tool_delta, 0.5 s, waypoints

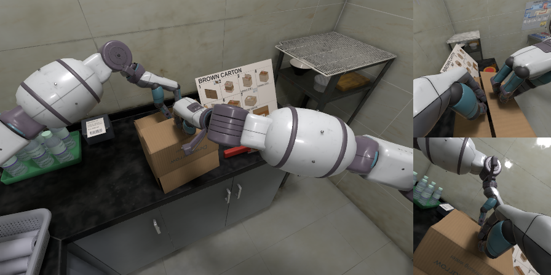R -77 450 486, -21 90 37, -51 -43 74, 3, tips 19 49 151, 30 72 155, 6 72 154. L -119 453 552, 19 93 -32, -80 -4 -60, 4, tips 20 -48 152, 29 -72 157, 5 -72 155. Base. Head 6 46. Camera 703, 0 72 70, 100 0 0

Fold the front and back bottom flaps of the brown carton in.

R484474432503500500553t503473502i500531498m500522500 L456495429500499501615t500564499i501440496m501432497 B500500500
